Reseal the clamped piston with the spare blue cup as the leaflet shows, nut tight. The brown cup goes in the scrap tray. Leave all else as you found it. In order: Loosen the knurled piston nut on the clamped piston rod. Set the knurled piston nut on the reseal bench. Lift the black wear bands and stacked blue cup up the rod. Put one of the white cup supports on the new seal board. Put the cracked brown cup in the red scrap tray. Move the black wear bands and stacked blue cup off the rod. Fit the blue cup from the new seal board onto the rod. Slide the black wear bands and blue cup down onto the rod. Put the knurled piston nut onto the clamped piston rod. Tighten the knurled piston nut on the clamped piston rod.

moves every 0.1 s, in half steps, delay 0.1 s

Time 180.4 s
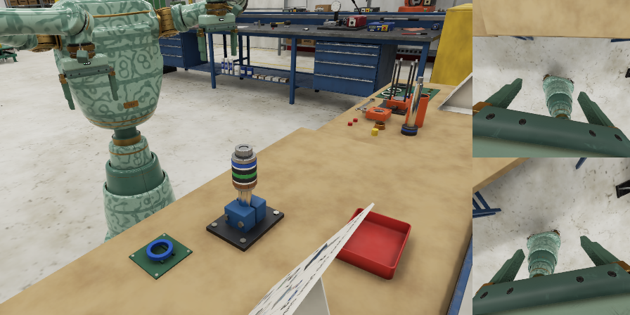C527 R396566469500600501422500438110e325508459 L483546521500600500421500438110e498505591

B520497505
B521497505
B521496505
B522496506
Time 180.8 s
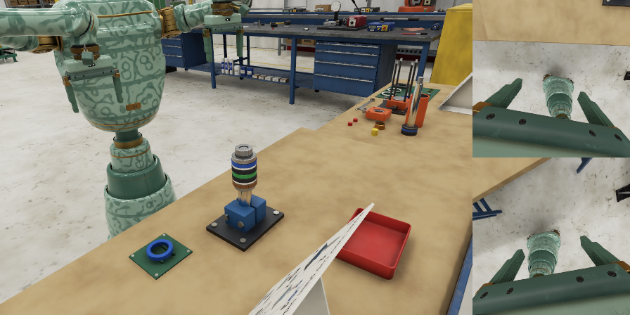C527 R403566462500600500423500437110e331508450 L488546515500600500422500437110e502505585

B523496506
B523496506
B524496507
B525496507
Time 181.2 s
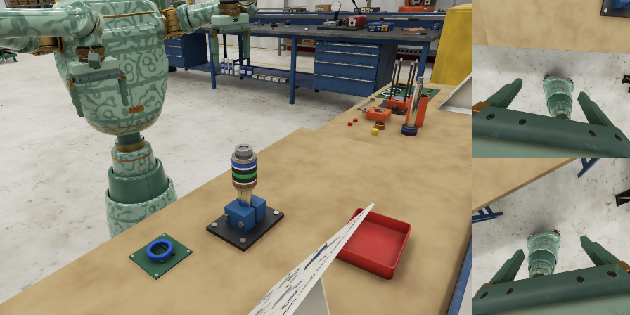C527 R410566454500600500424500435110e338508441 L494545509500600500423500436110e507505579

B526496506
B526496506
B526496507
B527496507
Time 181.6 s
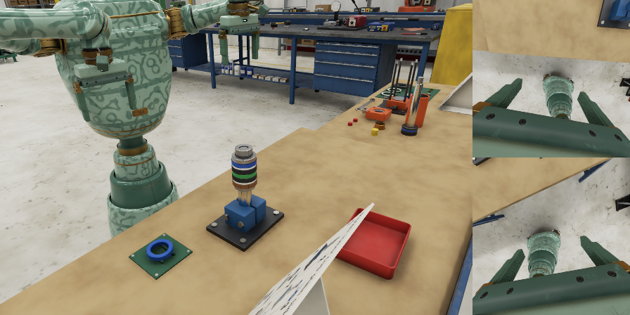C527 R417566446500600501425500434110e344508433 L500546502500600500424500435110e511505574

B528496507
B528495507
B528495508
B528496508
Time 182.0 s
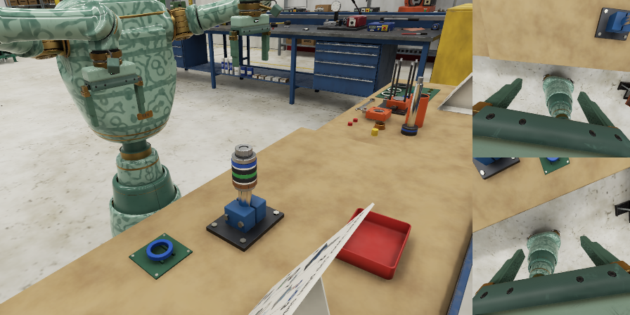C527 R427566435500600501427500432110e356508419 L509545494500600500426500433110e518505564

B528496507
B528495507
B528495507
B529495508
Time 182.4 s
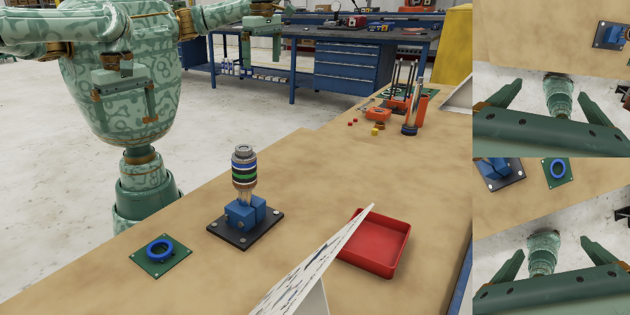C527 R436566426500600500428500430110e365508409 L517545486500600500427500431110e525505557

B529495508
B528496507
B528496507
B528495507
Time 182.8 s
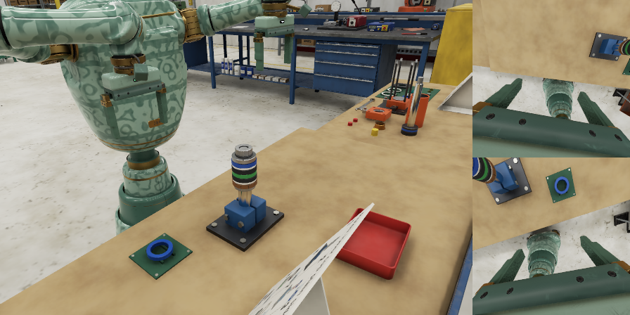C527 R445566417500600500430500429110e375508398 L525545479500600500429500430110e532505550

B528495507
B528496507
B527496507
B526496507
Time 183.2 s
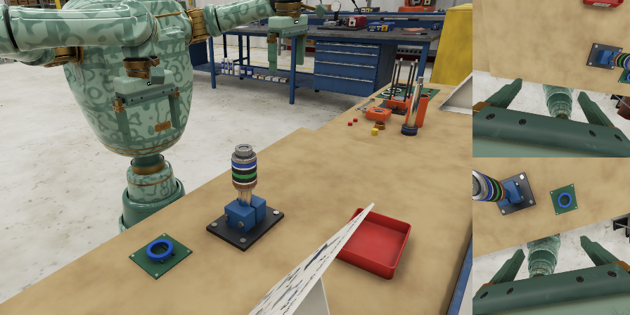C527 R454566409500600501431500428110e383508390 L532545473500600500430500428110e536505544

B526496507
B526496507
B525496507
B524496506
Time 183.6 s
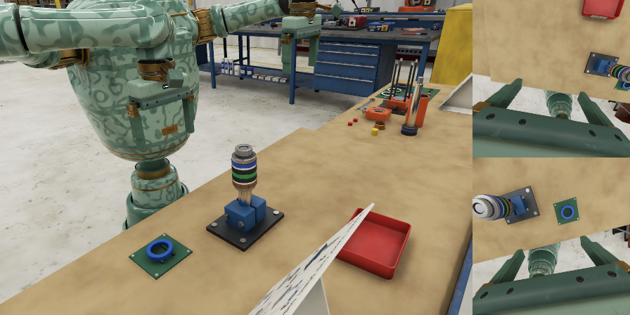C527 R463566401500600500433500426110e392508380 L540545466500600500432500427110e543505538

B524496506
B523496506
B522496506
B521496506
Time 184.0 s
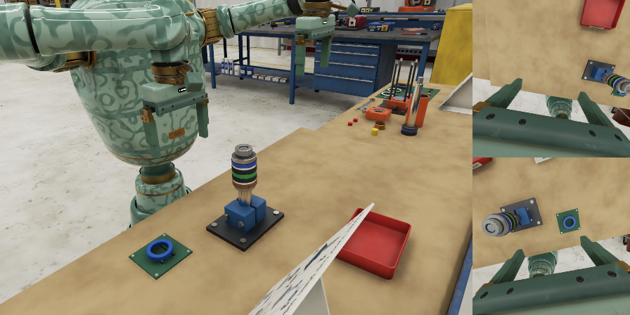C527 R471566394500600500434500425110e401508372 L547546461500600500433500426110e549505532

B521497505
B520497505
B519497505
B517497505
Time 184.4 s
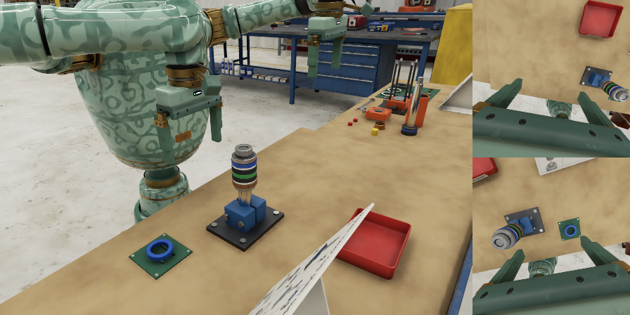C527 R479566387500600500435500424110e411508363 L554546455500600500435500424110e555505526

B516497504
B516497504
B515498504
B513498503
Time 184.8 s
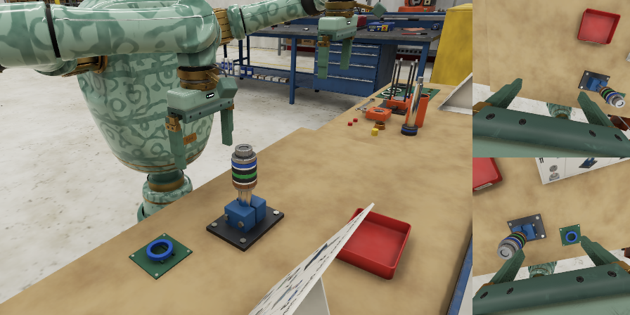C527 R484566383500600500436500423110e415508359 L558545452501600500435500424110e558505523

B512498503
B511498503
B510498503
B509499502
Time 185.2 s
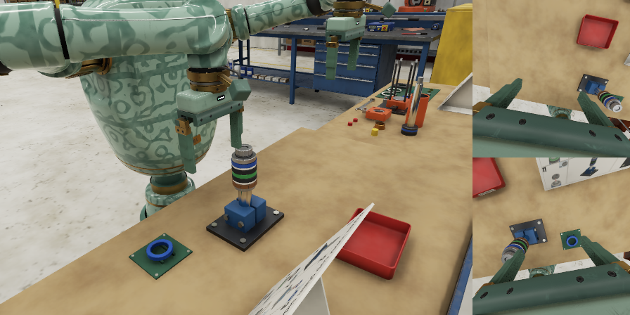C527 R488566380500600500437500422110e420508355 L562545449500600500436500423110e561505521

B508499502
B506499502
B505499501
B504499501
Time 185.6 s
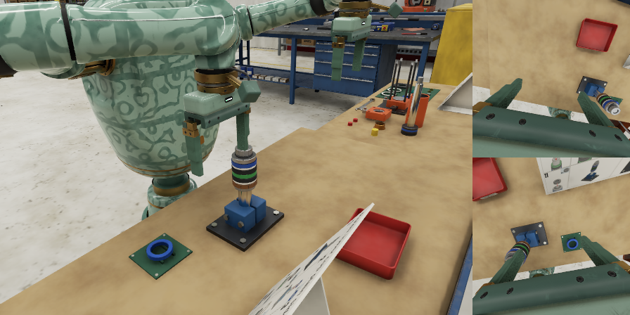C527 R491566378500600500437500422110e424508351 L564545447500600500437500423110e564505519

hold
hold
hold
R500486503500534500460
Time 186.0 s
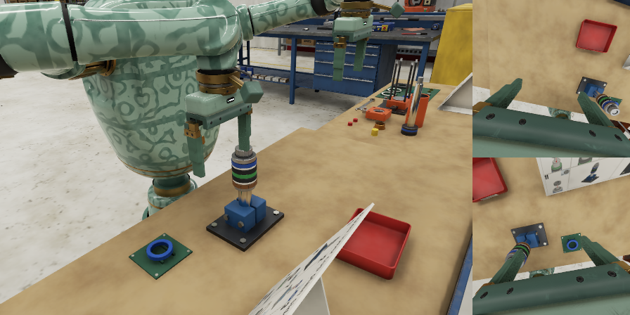C527 R492566377500600500437500422110e424508351 L565545447500600500437500423110e564505518

R500474503500568500460
R500470507500590500471
R501470509500602500500
R502472513500606500500
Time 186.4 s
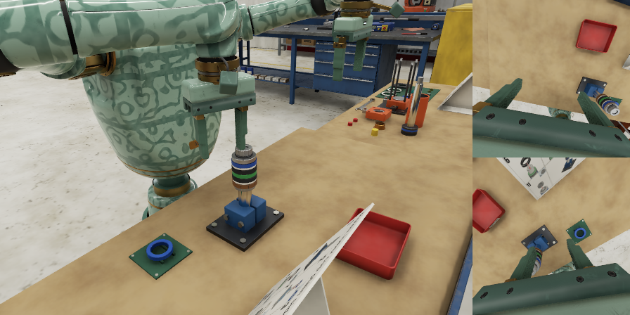C527 R492561378500600500404500473060e425507351 L565545447500600500437500423110e564505518

R503476518500606500500
R505482521500606500500
R505486521500606500500
R505488521500606500500
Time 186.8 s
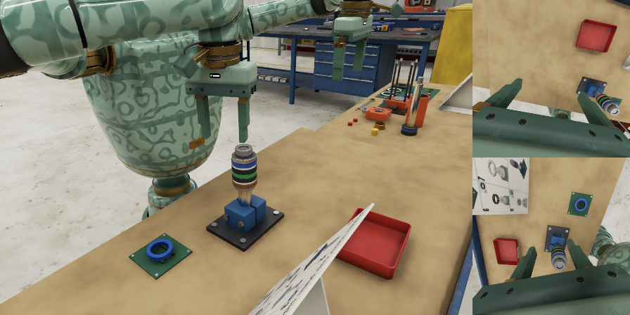C527 R493556382500600500413500549060e428508352 L565545447500600500437500423110e564505518

R505490521500606500500
R506494523500606500500
R505496524500606500500e525520504
R505496524500608500500e521524502
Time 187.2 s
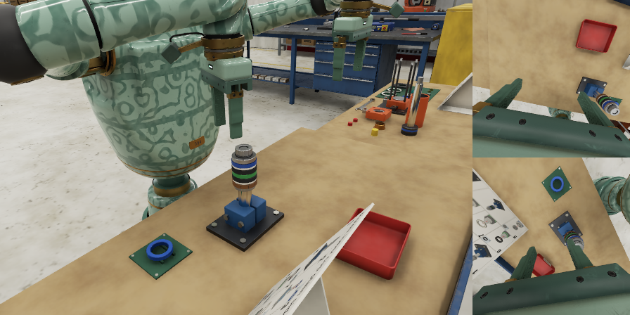C527 R495555387500600501473499596060e432511352 L565545447500600500437500423110e564505518

R505496524500608500500e522522504
R505496524498606501500e522520504
R506498523498606501500e526524506
R506498523500606500500
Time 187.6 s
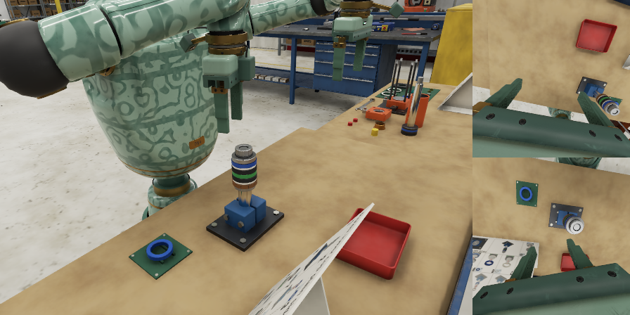C527 R496554391499600500542500591060e436514353 L565545447500600500437500423110e564505518

R505496524499606498500
R506496525499608498500
R506498525500606500500
R506498525500606500500e525508511
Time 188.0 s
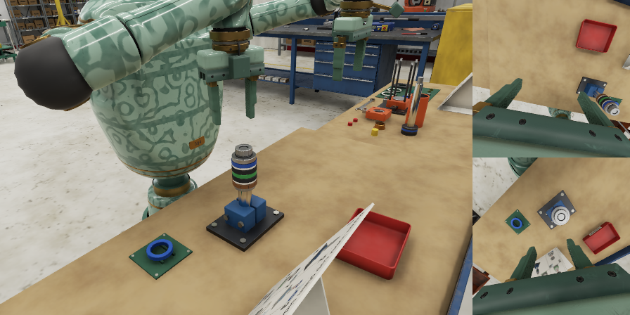C527 R497554397500600500597500525060e443520355 L565545447500600500437500423110e564505518

R507496527500606500500e523498511
R506494530500606500500e523494511
R506494530500606500500e524490513
R508496529499598498500e524498513
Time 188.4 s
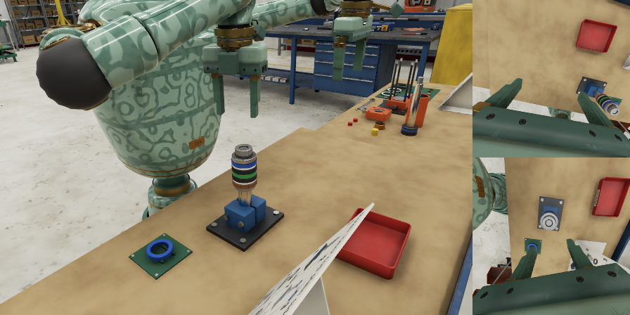C527 R499553403500600500586500449060e447519357 L565545447500600500437500423110e564505518

R507496527499582498500e525502514
R503498518500548500500e512500506
Re504500502
R500500500502502499500
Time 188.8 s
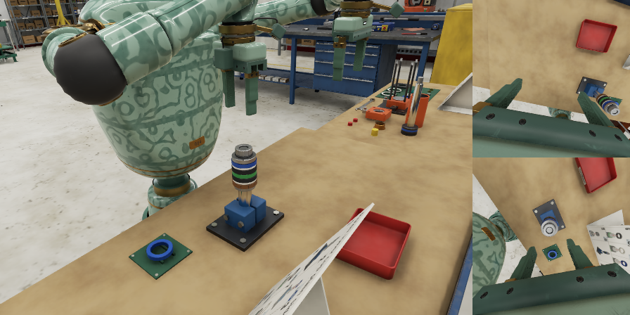C527 R500552407500600500560500420060e451519359 L565545447500600500437500423110e564505518

hold
hold
R498498501
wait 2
R503526508500510500492
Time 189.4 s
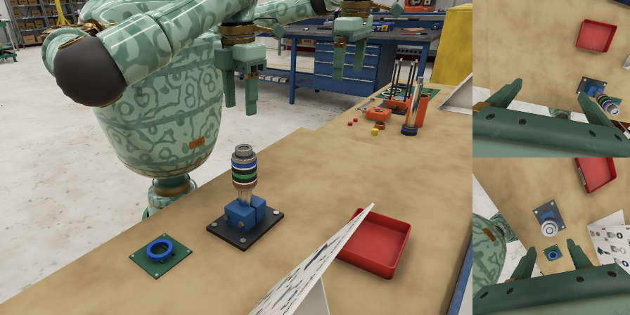C527 R500552407500600500560500420060e450520359 L565545447500600500437500423110e564505518

R506556513500520500500
R504578509500530500500
R502586503500534500500
R500582500500532500500
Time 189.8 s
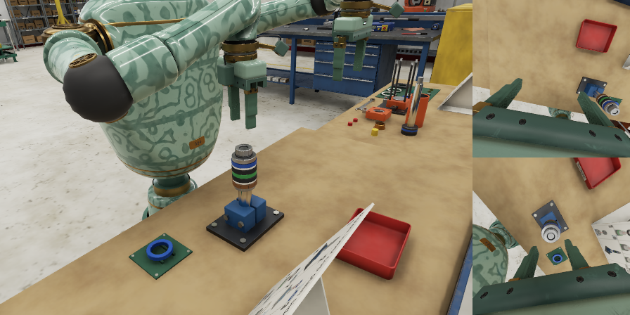C527 R501563408500600500549500413052e451528360 L565545447500600500437500423110e564505518

R500568500500524500500
R498540501499514498500
hold
hold
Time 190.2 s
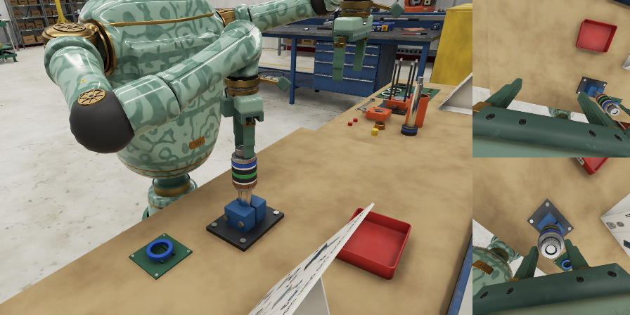C527 R501577408500600500532500405052e450539360 L565545447500600500437500423110e564505518

hold
hold
R500498500500500500460
R500498500500500500460
R498500501500500500460
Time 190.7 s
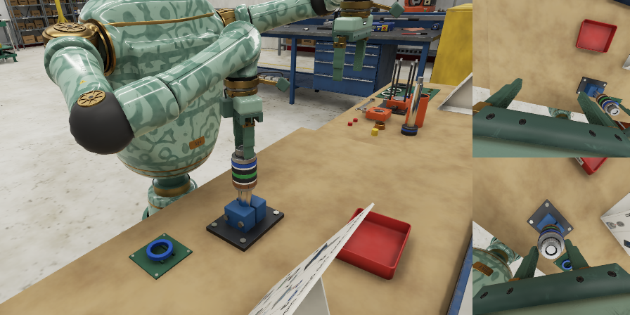C527 R501577408500600500532500405038e450539360 L565545447500600500437500423110e564505518

R500500500500500500490
R500500500500492500490
R500500500500456500490
R499498498500418500500
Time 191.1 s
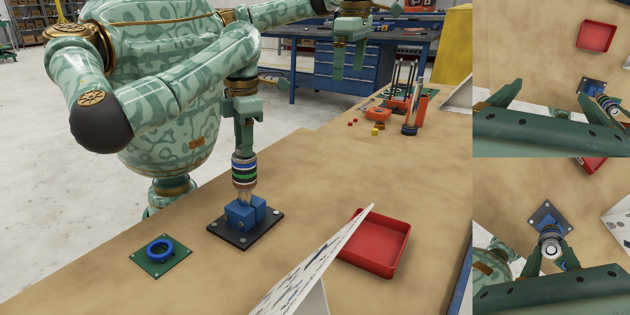C527 R501577408500600500534500406037e450539360 L565545447500600500437500423110e564505518

R499498498501398502500
R499498498500394503500
R499498498498394501500
R499498498498394501500
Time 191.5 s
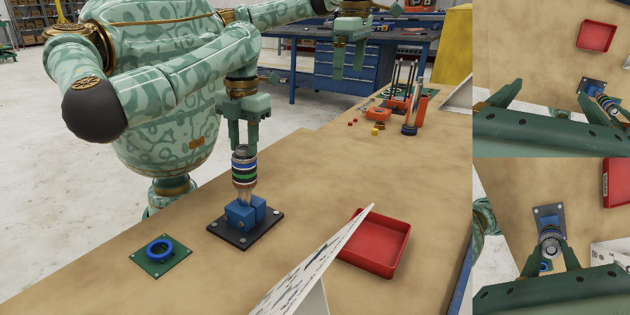C527 R501577409500600500585500448037e449533359 L565545447500600500437500423110e564505518

R499498498498394501500
R500496497498394501500
R500496497498394501500
R500496497498394501500
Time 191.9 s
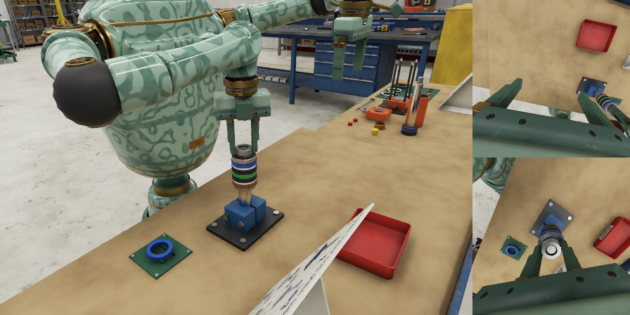C527 R501577409501600501595499532037e449524358 L565545447500600500437500423110e564505518

R500496497498394501500
R500496497498394501500
R500496497498394501500
R500494497498394501500
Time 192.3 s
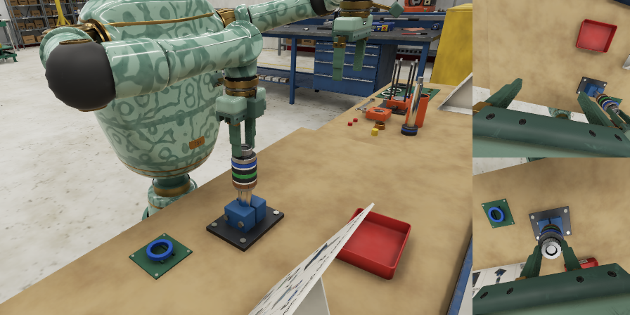C527 R501577409500600501553499585037e448520358 L565545447500600500437500423110e564505518

R500494497498394501500
R502494499498396501500
R502494499497394500500
R502494499497394500500
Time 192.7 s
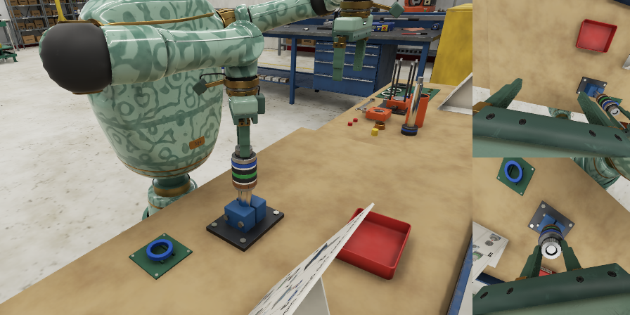C527 R501577408500600501478499598037e448514358 L565545447500600500437500423110e564505518

R502494499497394500500
R502494499497394500500
R502492499500394500500
R502492499500394500500
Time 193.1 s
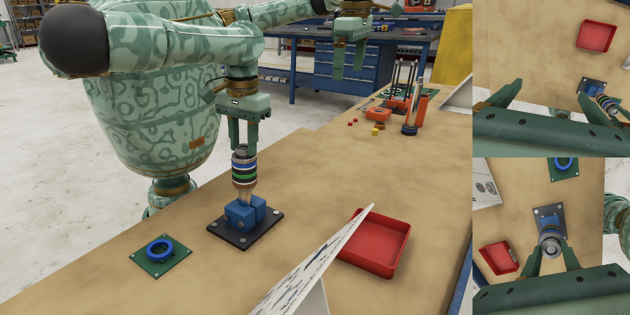C527 R501577408499600500416499554037e449509359 L565545447500600500437500423110e564505518

R500492500500394500500
R500492500500394500500
R500492500500394500500
R500492500498394501500
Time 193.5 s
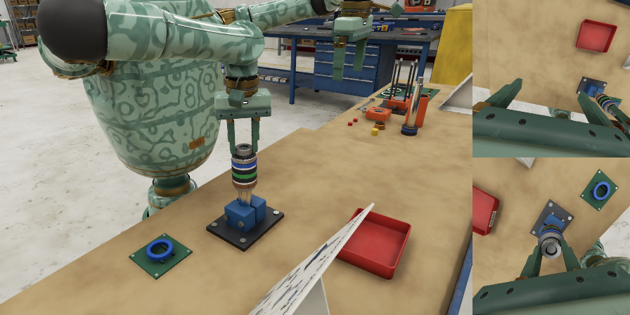C527 R501577408500600500402500479037e449505360 L565545447500600500437500423110e564505518

R500490500498396501500
R499490498498402501500
R499490498498438501500
hold
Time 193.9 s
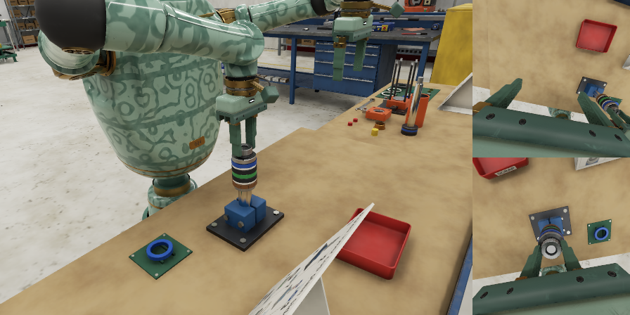C527 R501576408500600500444500417037e449502361 L565546447500600500437500423110e564505518

hold
hold
R499490498498506501515
R499490498498516501500
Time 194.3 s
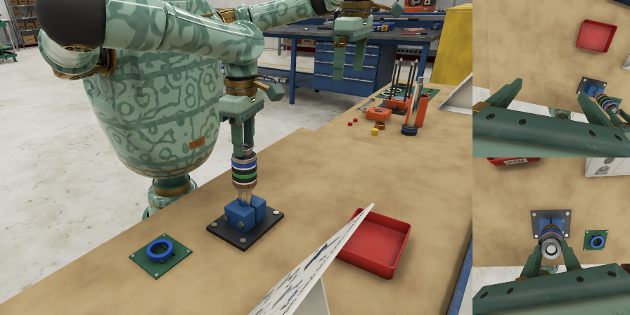C527 R501576408500600500452500412040e449501361 L565545447500600500437500423110e564505518

R497496500500554500500
R498502501500592500500
R500502500500608500500e503522493
R498500501499612498500
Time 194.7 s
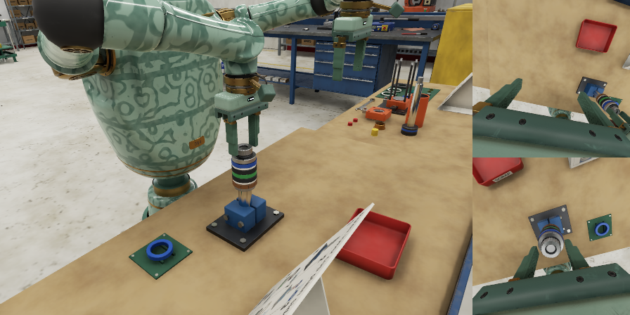C527 R501575408500600500417500444052e449504361 L565545447500600500437500423110e564505518

R498500501499612498500
R498500501500612500500
R498500501500612500500
R500500500499612498500
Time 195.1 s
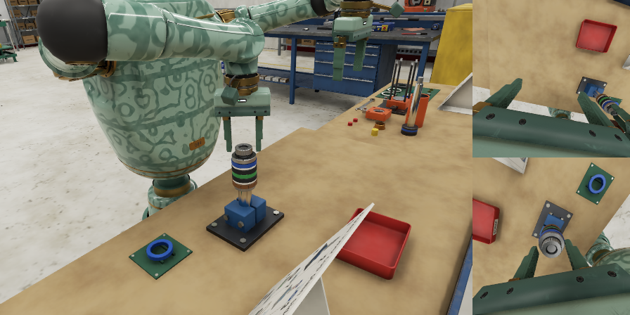C527 R501576408499600500403499523052e449508360 L565545447501600500437500423110e564505518

R500500500499612498500
R498500501499612498500e497530492
R498500501500612497500
R498500501500612497500
